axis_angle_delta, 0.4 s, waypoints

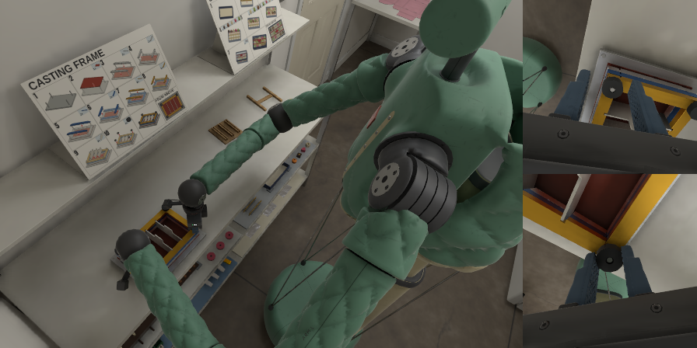R 602 156 898, 0 -1 -100, 47 -88 1, 27. L 664 393 932, -1 0 -100, 97 -22 -1, 45. Base. Camera 308 741 2027, 10 -62 -78, -95 -29 12

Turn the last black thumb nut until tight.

right position: 0.1 0.1 0.0; rotation: 0.00 -0.01 -1.00 54.5; gripper: 2.4
left position: 0.0 0.0 0.0
base: 0.0 0.0 0.0
